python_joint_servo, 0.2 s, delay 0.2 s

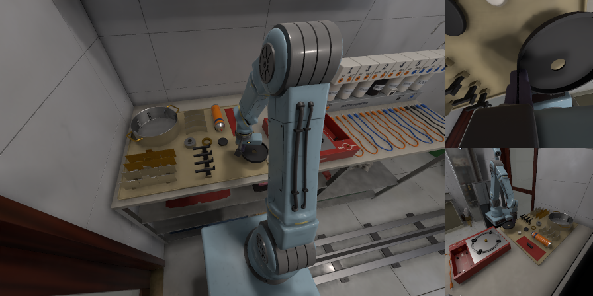R joints 0 24 -1 127 -8 34 4, 451 -10 78, 0 0 -100, -26 -96 0, 1. Torso joints 465. Base. Head -12 51. Camera 15 169 648, 62 -13 -77, -21 -98 0
arm.servo_j([0.005, 0.411, -0.024, 2.213, -0.139, 0.600, 0.075])
arm.gripper.move(0.001)
torso.move(0.465)
base.move(0.000, 0.000, 0.000)
head.move(-0.208, 0.882)

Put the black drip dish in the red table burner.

arm.servo_j([0.169, 0.367, -0.040, 2.073, -0.197, 0.818, -0.165])
arm.gripper.move(0.000)
